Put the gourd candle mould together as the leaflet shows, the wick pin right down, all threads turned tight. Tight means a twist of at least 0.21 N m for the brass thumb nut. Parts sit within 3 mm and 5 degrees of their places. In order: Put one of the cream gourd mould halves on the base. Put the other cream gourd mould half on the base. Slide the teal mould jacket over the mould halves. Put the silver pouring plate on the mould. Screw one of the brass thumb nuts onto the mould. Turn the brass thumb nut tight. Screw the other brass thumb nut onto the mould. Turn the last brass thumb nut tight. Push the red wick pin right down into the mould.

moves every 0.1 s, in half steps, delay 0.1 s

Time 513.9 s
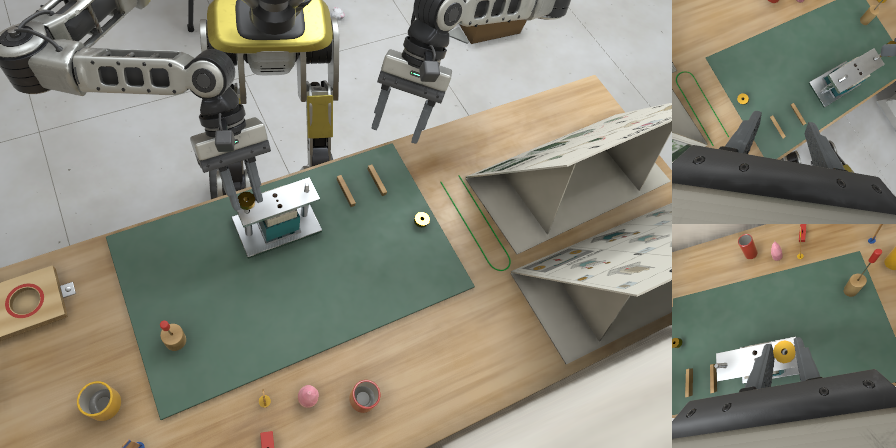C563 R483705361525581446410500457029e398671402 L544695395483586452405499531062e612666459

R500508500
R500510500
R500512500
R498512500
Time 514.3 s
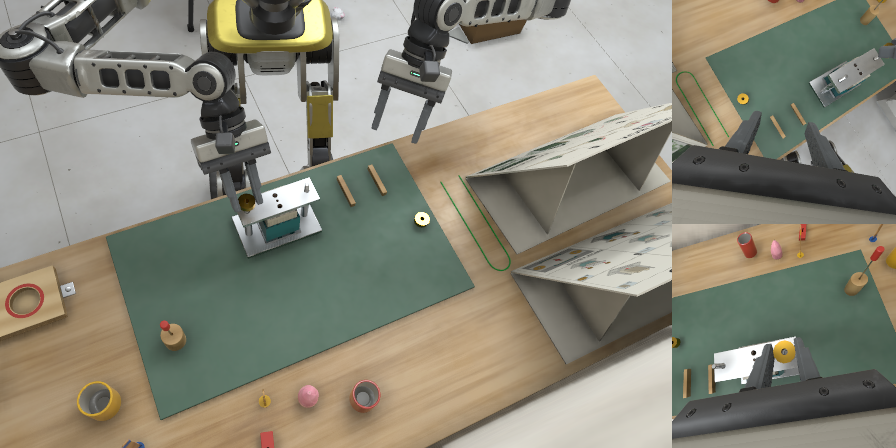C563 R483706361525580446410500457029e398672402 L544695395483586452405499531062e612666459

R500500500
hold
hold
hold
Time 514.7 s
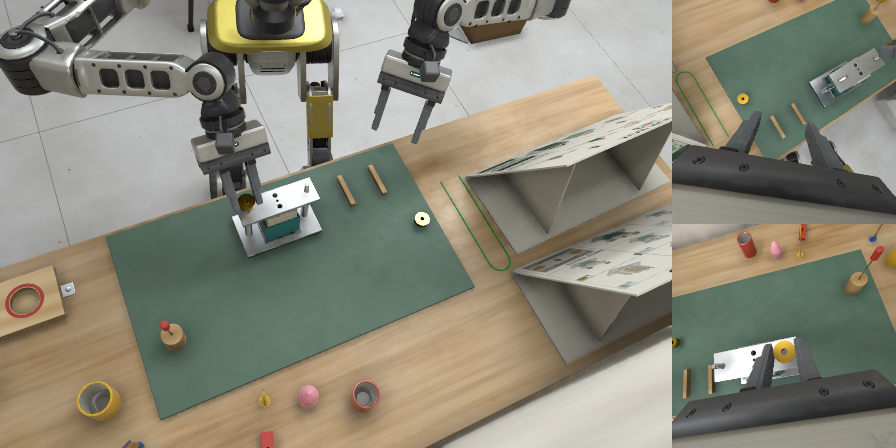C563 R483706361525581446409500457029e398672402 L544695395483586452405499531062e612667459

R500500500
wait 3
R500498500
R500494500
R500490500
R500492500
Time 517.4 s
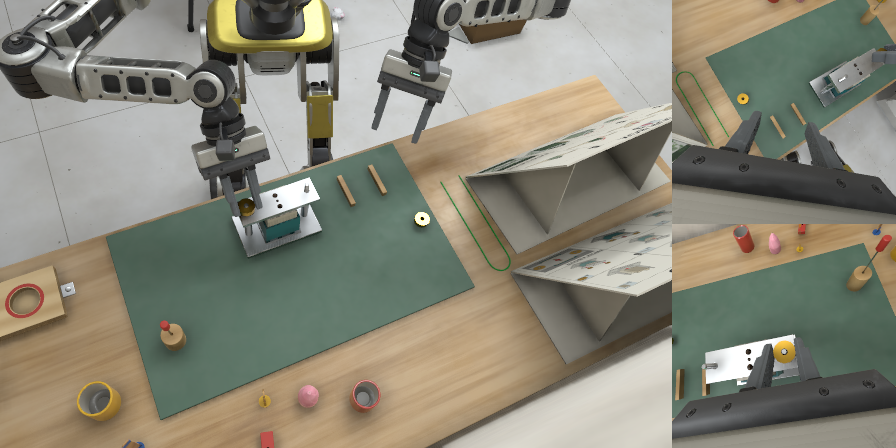C563 R482710361525581446409500457029e398674402 L544695395483586452405499531062e612666459

hold
R500500500
hold
hold
hold
R500500500500500500512
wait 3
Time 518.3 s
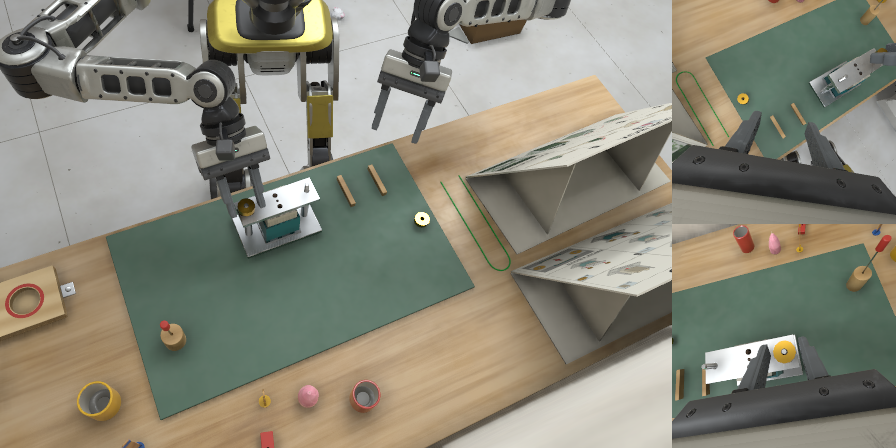C563 R482710361525581446409500458041e398674402 L544695395483586452405499531062e612666459

R500502500502500500500
R500504500508500503500
R500506500517500508500
R500506500529500513500
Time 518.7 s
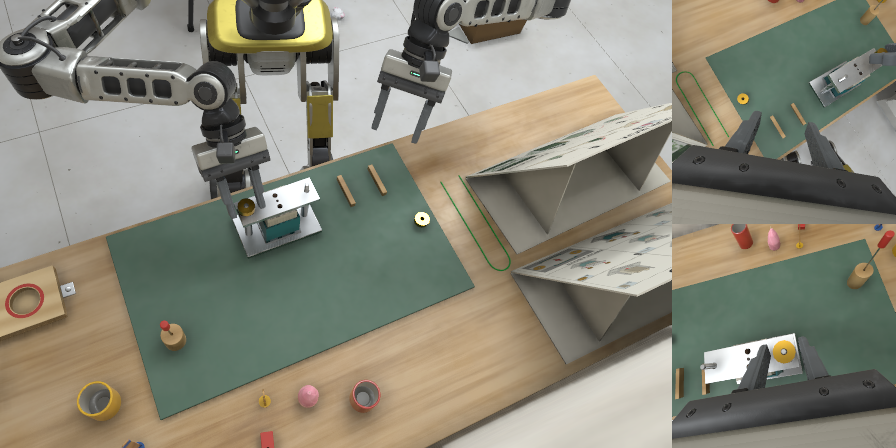C563 R482711361523584452409500458041e399674401 L544695395483586452405499531062e612666459

R500504502536500518500
R498502504540500519500
R497502506542500519500
R498502504542500519500
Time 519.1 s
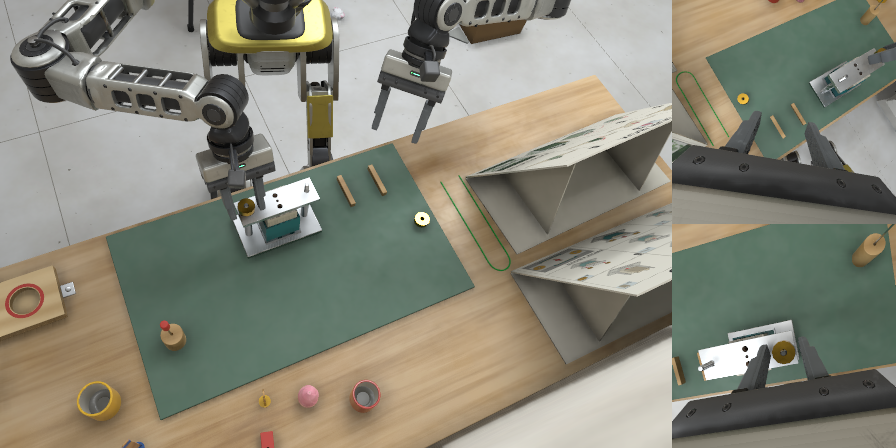C563 R482712362511597478409500458041e409671397 L544695395483586452405499531062e612666459

R500502504538498519500
R500502504529500513500
R500500502517488508500
R498500502507448505500
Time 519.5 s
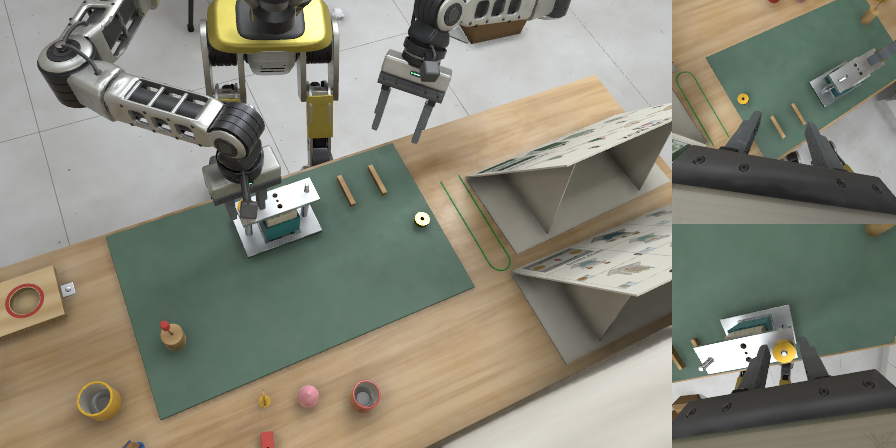C563 R482712363501600500411501454041e418670395 L544695395483586452405499531062e612666459

R498500500502410502500
R500500500500396500500
R500500500498394498500
R500500500498392498500
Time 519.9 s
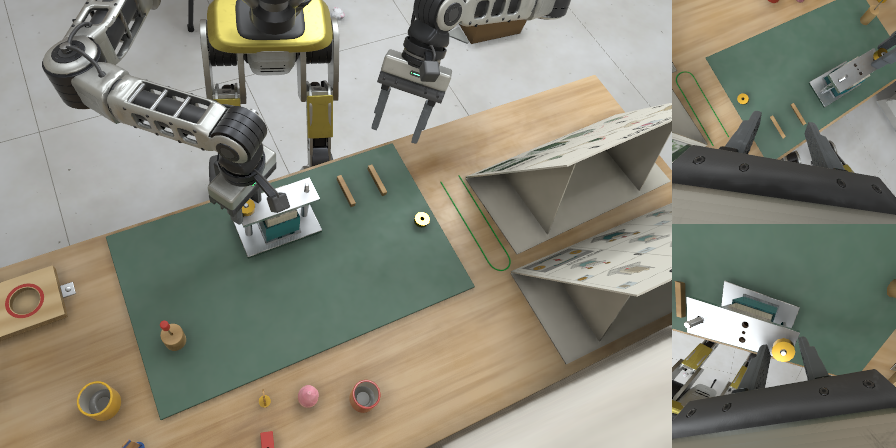C563 R482712363500600501462501407041e419670395 L544695395483586452405499531062e612666459

R500500500500392500500
R500500500500392500500
R500500500500392500500
R500500500500394500500
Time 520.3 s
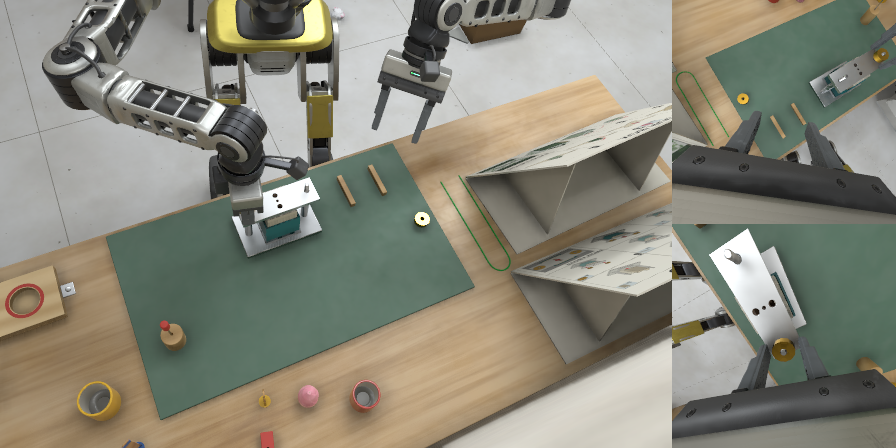C563 R481712363500600500539500408041e419670395 L544695395483586452405499531062e612666459

R502500500500394500500
R500500500500392498500
R500500500500404498460
R500500500500446500500
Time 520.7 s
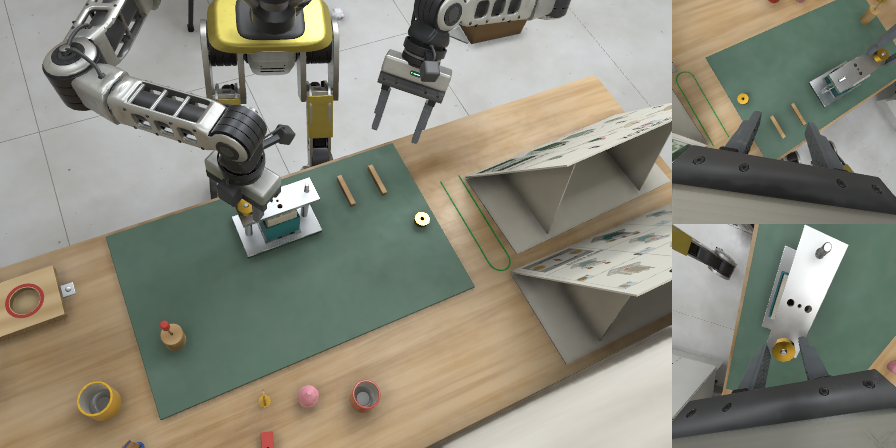C563 R481712363500600500592500460036e419671395 L544695395483586452405499531062e612666459

R500500500500482500500
R500500500
hold
hold
R500500500500546500500
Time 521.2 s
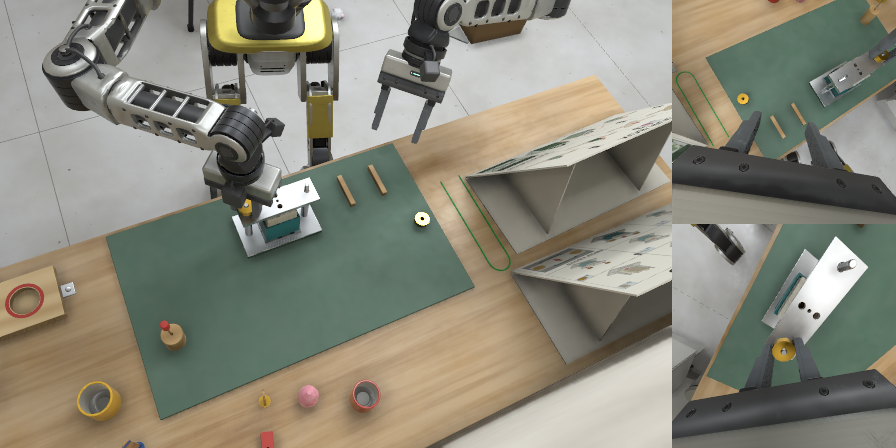C563 R482712363500600500595500468029e419671395 L544695395483586452405499531062e612666459

R500500500500592502500
R500500500500610502500
R500500500500612500500
R500500500500612500500
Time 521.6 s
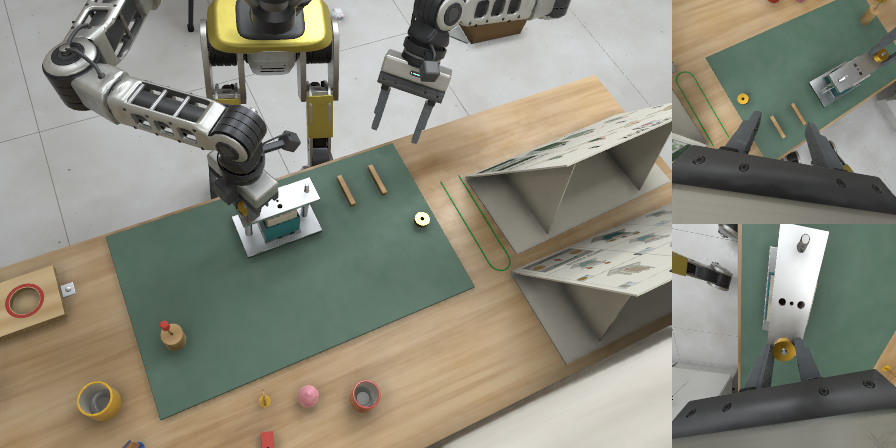C563 R481712363500600500558500418029e419671395 L544695395483586452405499531062e612666459

R500500500502612500500
R500500498500612500500
R500500498500612500500
R500500498500612500500
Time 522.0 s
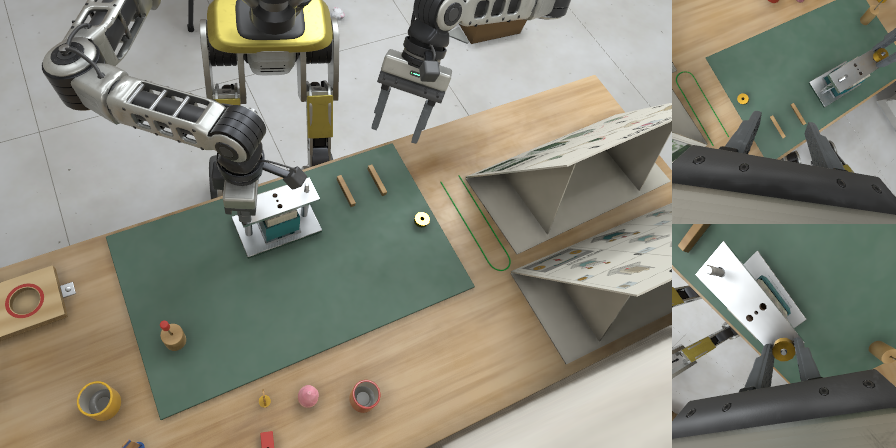C563 R481712363500600500479500402029e419671395 L544695395483586452405499531062e612666459

R500500498500612500500e500492500
R500500498500612500500
R500500498500612502500
R500500498502612500500
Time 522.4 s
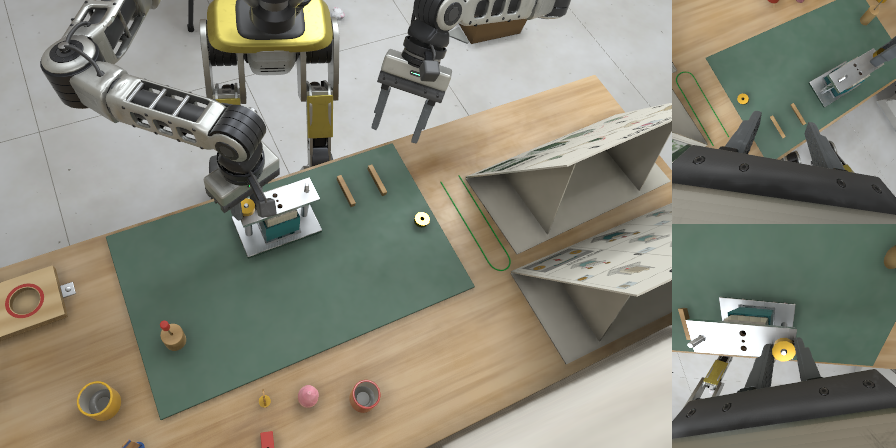C563 R482712363500600500414500449029e418669395 L544695395483586452405499531062e612666459

R500500498500612500500
R500500498500612502500
R500500498500612502500
R500500498500612502500
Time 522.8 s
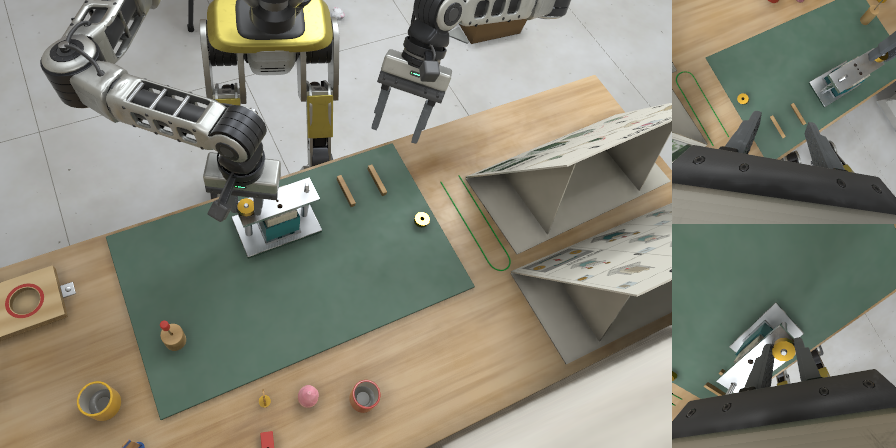C563 R482712363500600501404500528029e419669395 L544695395483586452405499531062e612666459

R500500498500612502500
R498500498500612502500
R498500498500612502500
R498500498500612502500
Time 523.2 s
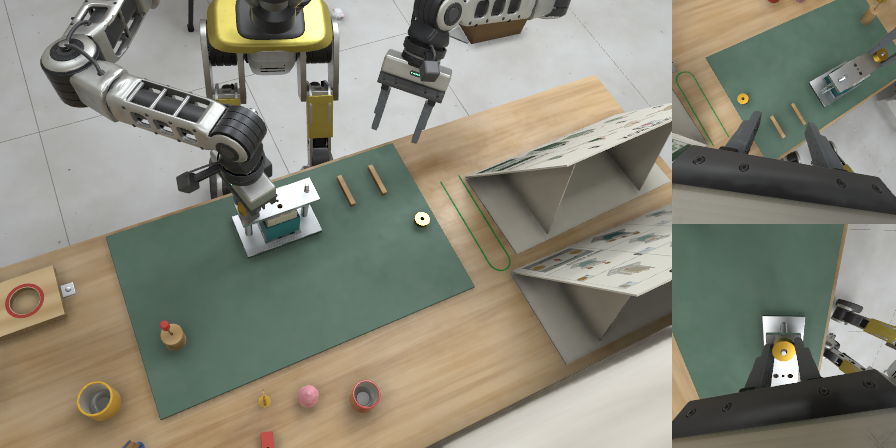C563 R482712363500600501455499589029e418669395 L544695395483586452405499531062e612666459

R498500498500606502500
R498500498500568500500
hold
hold
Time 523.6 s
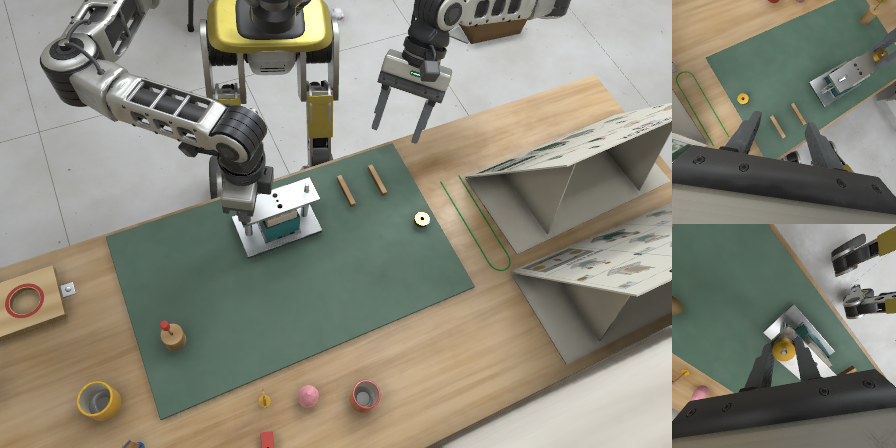C563 R482712363500600500513499599029e418669395 L544695395483586452405499531062e612666459

hold
R498500500500500500510
R498500500500500500509
R500500500
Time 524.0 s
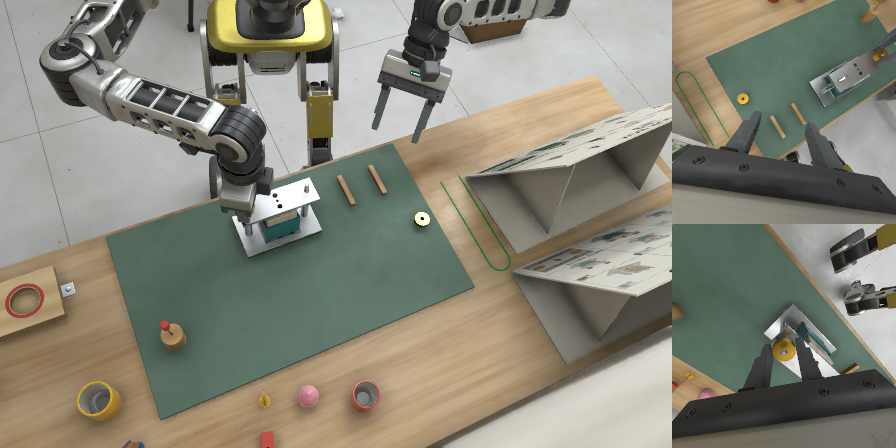C563 R481712363500600500514500599039e418669395 L544695395483586452405499531062e612666459

hold
R500500500500474500500
R500500500500432500500
R500500500500400500500
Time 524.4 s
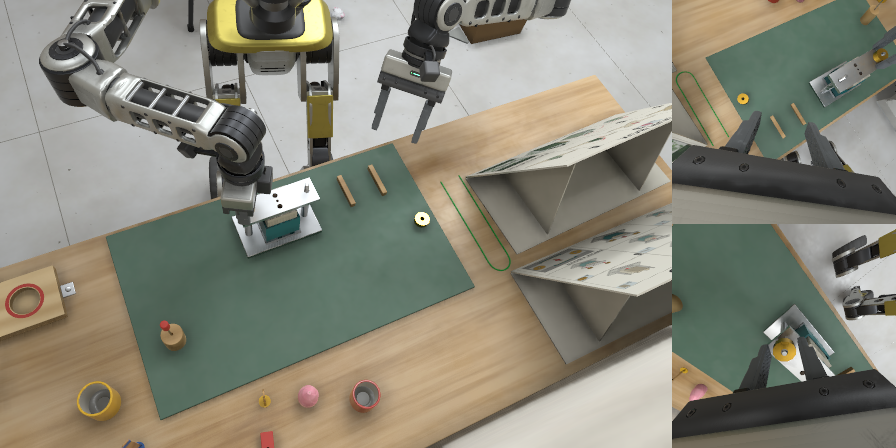C563 R482712363500600500491500600038e418669395 L544695395483586452405499531062e612666459

R500500500500390500500
R500500500500388500500
R500500500500388500500
R500500500500388500500
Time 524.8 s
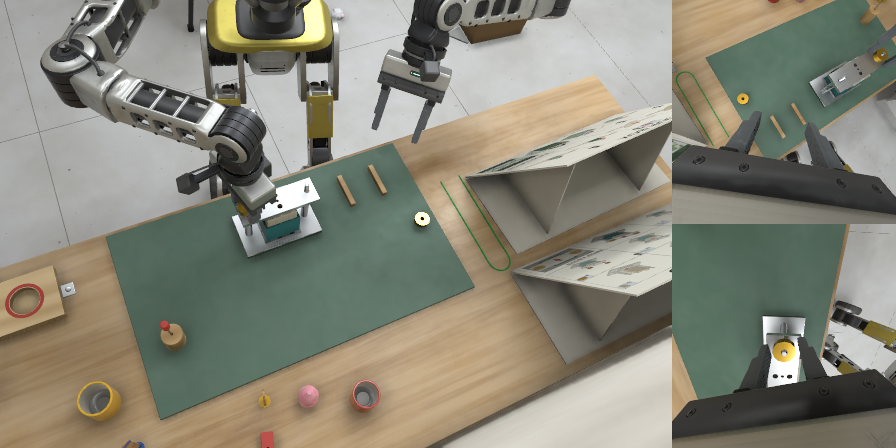C563 R481712363500600501421499562038e419669395 L544695395483586452405499531062e612666459

R500500500500390500500
R500500500500390498500
R500500500500388498500
R500500500500388500500
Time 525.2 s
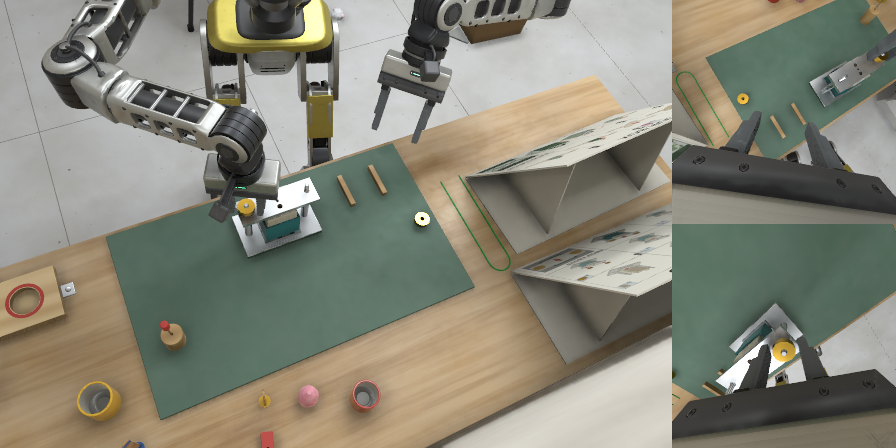C563 R482712363500600501401500485038e419670395 L544695395483586452405499531062e612666459

R500502500500388500500
R500502500500388498500
R500500500500388498500
R500498500500388500500
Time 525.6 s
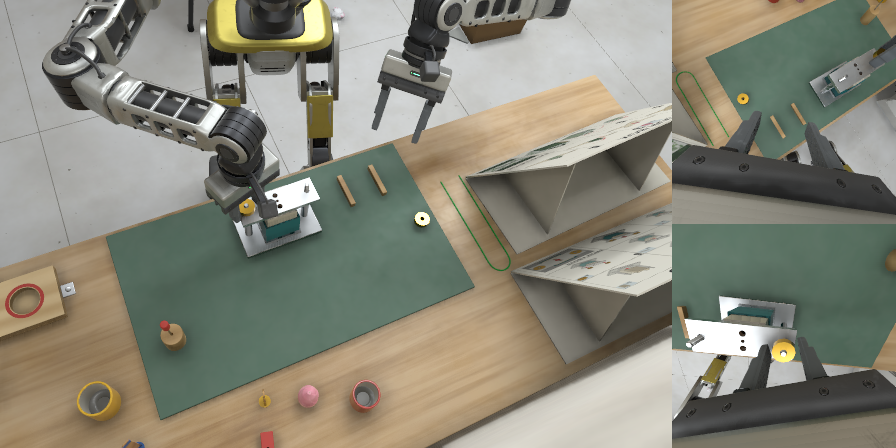C563 R481712363500600501444501417038e419670395 L544695395483586452405499531062e612666459

R500500500500388500500
R500500500500390498500
R500500500500390498500
R500500500500388498500
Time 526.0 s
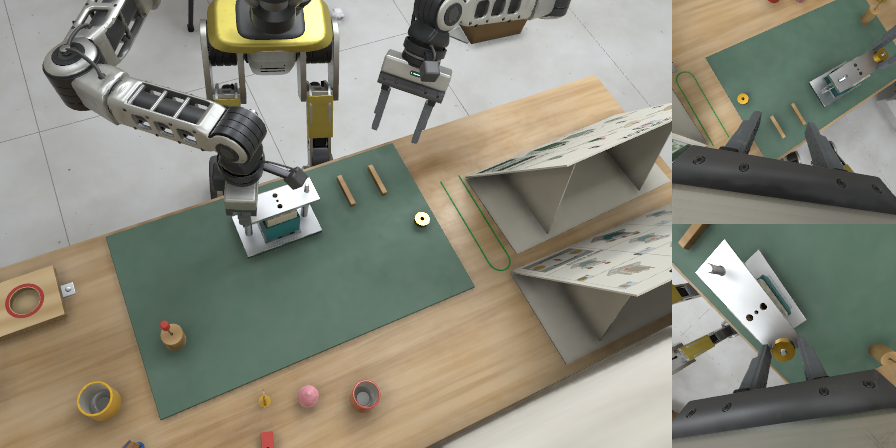C563 R481712363500600501522501402038e419671395 L544695395483586452405499531062e612666459

R500500500500388500500
R500500500500388500500
R502500500500388498500
R500500500500388498500
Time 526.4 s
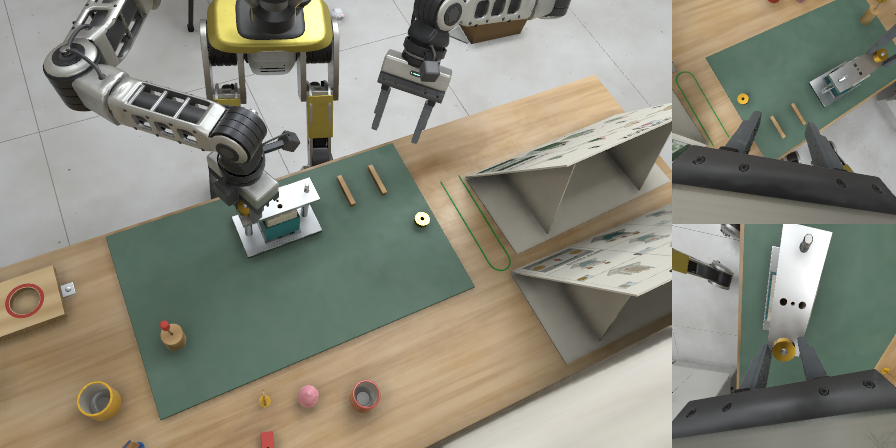C563 R482712363500600501586501450038e419671395 L544695395483586452405499531062e612666459

R500500500498390500500
R500500500498390500500
R500500500500388500500
R500500500500388500500
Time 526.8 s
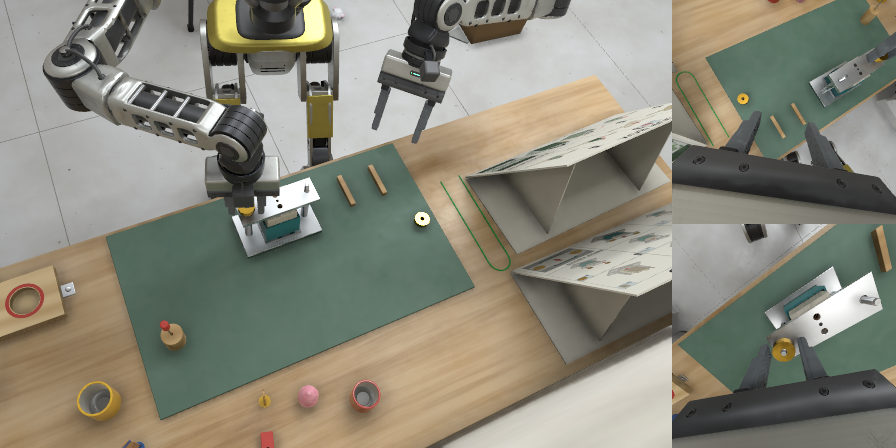C563 R482712363500600500596500529038e419671395 L544695395483586452405499531062e612666459

R500500500500388500500
R500500500500412500500
R500500500500456500500
hold
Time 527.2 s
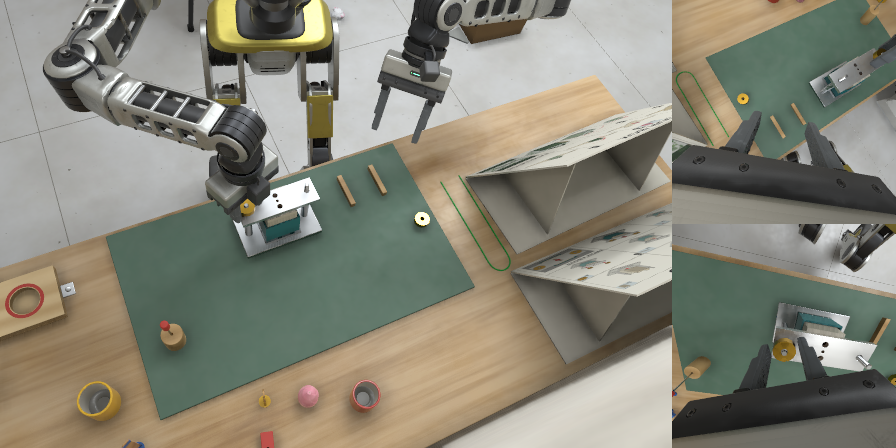C563 R482712363500600500563500578038e419671395 L544695395483586452405499531062e612666459

hold
R500500500500502500462
hold
hold
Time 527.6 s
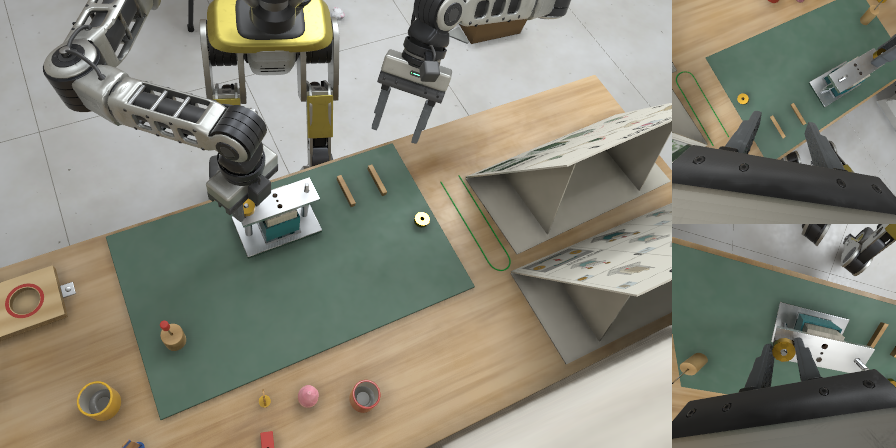C563 R482712363500600500563500578029e419671395 L544695395483586452405499531062e612666459

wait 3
R500500498500546500500
R500500498500590500500
R500500500500610500500
R500500500500612500500
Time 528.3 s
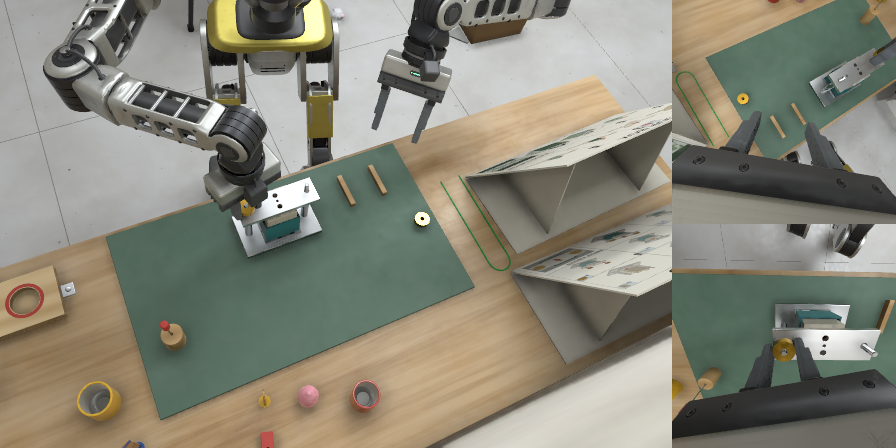C563 R482712363500600500589500546029e419671395 L544695395483586452405499531062e612666459

R500500500502612500500
R500500500502612500500
R500500498500612500500e500494500
R500500498500610502500
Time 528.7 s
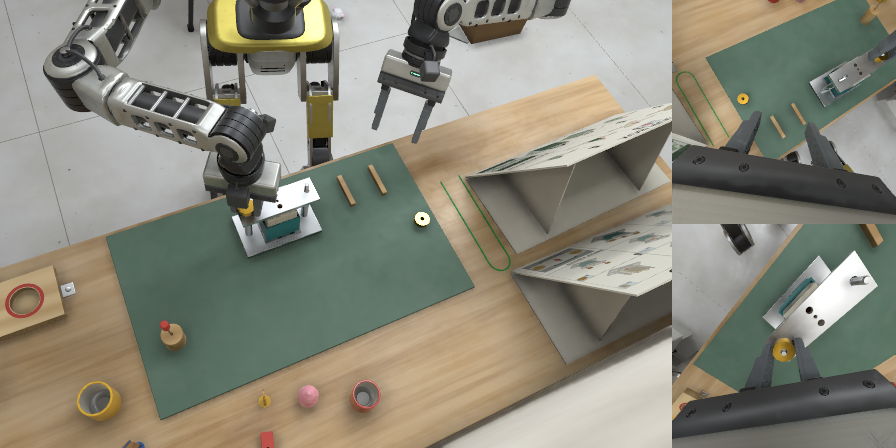C563 R482712363500600501594500466029e419671395 L544695395483586452405499531062e612666459

R500500498500610502500
R500500500500612502500
R500500500500612500500
R500500500500612500500
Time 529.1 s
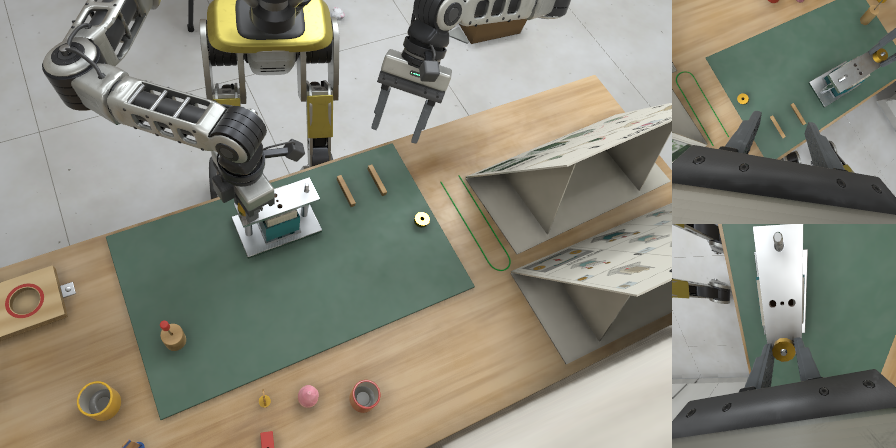C563 R482712363500600501539501408029e419671395 L544695395483586452405499531062e612666459

R500500498500612502500
R500500498500612502500
R500500498500612500500
R500500498500612500500
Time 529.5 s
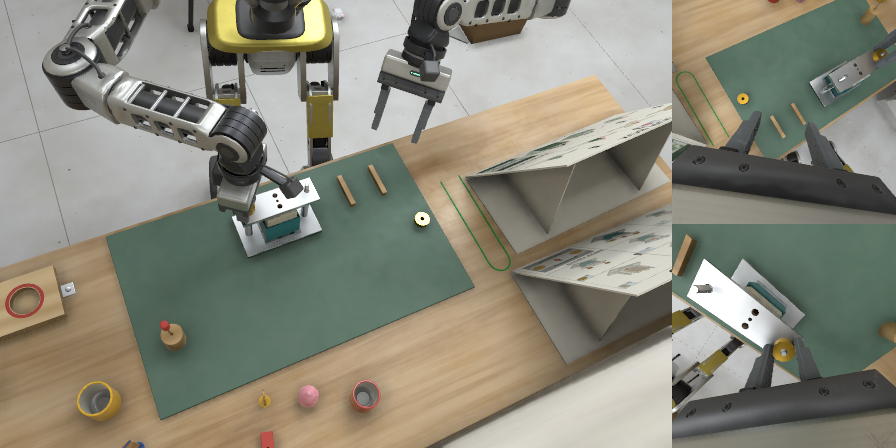C563 R482712363500600501460501409029e419670395 L544695395483586452405499531062e612666459

R500500498500612500500
R500500498500612500500
R500500498500612502500
R500500498500612502500e500488502
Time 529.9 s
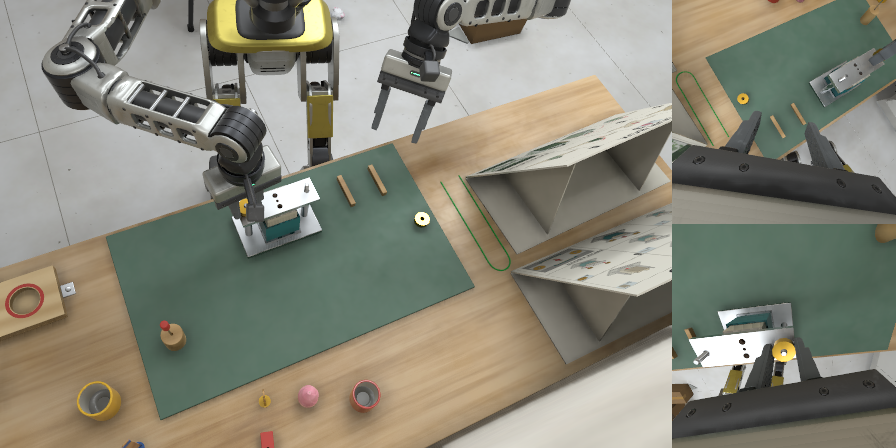C563 R482712363500600501406500467029e419670395 L544695395483586452405499531062e612666459

R500500498500612500500
R500500498500612500500
R500500498500610502500
R500500498500610502500
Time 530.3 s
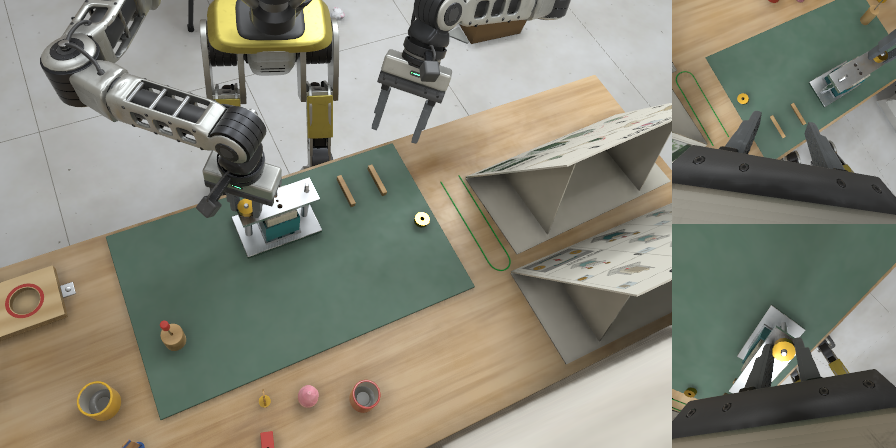C563 R482712363500600501412500547029e418669395 L544695395483586452405499531062e612667459

R500500498500612502500
R500500498500612500500
R500500498500612500500
R500500498500604502500
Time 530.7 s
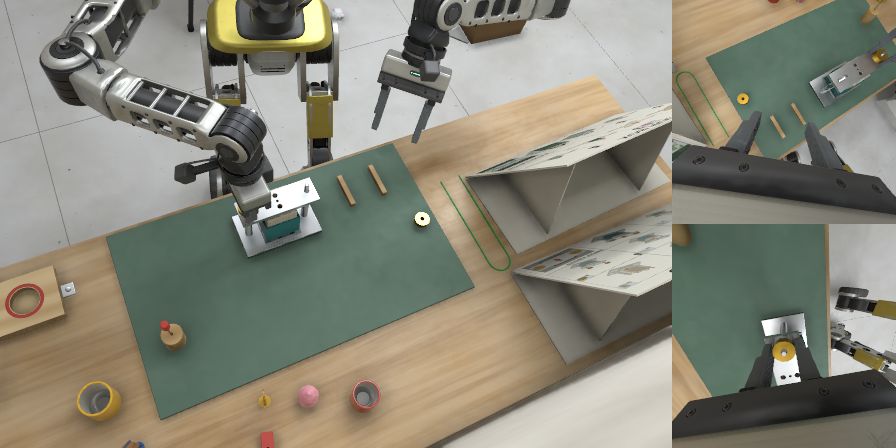C563 R482712363500600501473500596029e418668395 L544695395483586452405499531062e612667459

R500500498500566502500
R500500500500526500500
hold
hold
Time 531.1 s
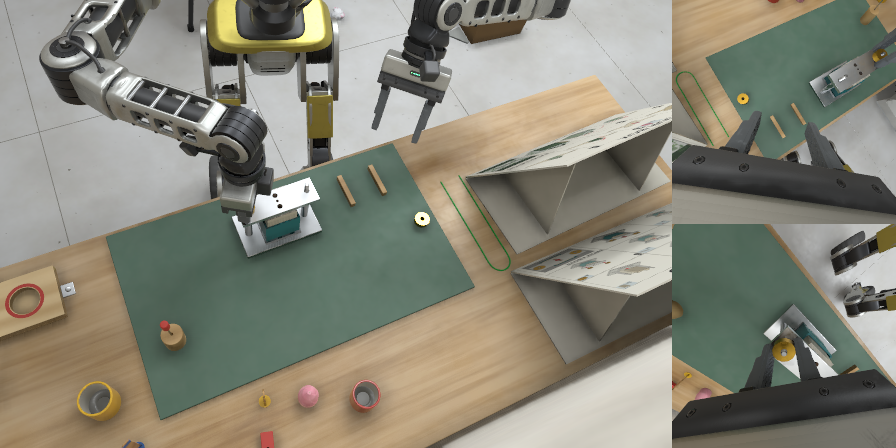C563 R482713363500600500513500599029e418668395 L544695395483586452405499531062e612667459

R500500498500500500510
R500500498500500500509
R500500500
hold
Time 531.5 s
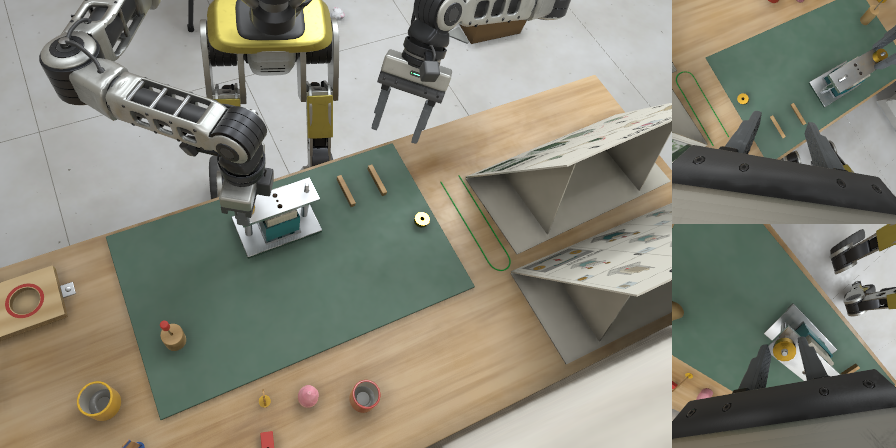C563 R482713362500600500513500599038e418668395 L544695395483586452405499531062e612667459

R500500500500492500500
R500500500500454500500
R500500500500414500500
R500500500500392500500
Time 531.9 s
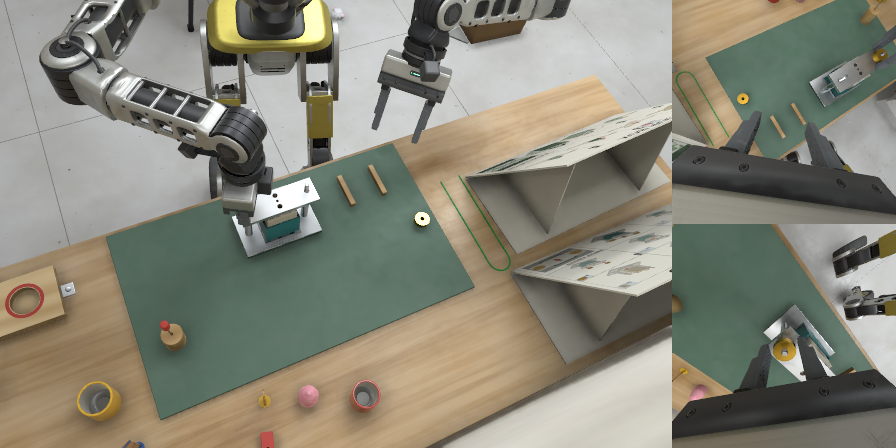C563 R482712363500600500491500600038e418668395 L544695395483586452405499531062e612667459

R500500500500388500500
R500500500500388500500
R500500500500388498500
R500500500500388498500
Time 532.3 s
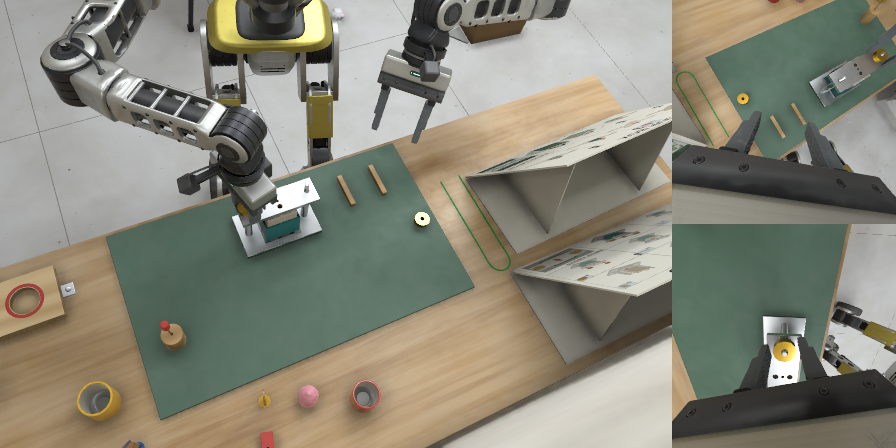C563 R482712363500600500421500561038e419669395 L544695395483586452405499531062e612667459

R500500500500390500500
R500500500500390500500
R500500500500388500500
R500500500500388500500
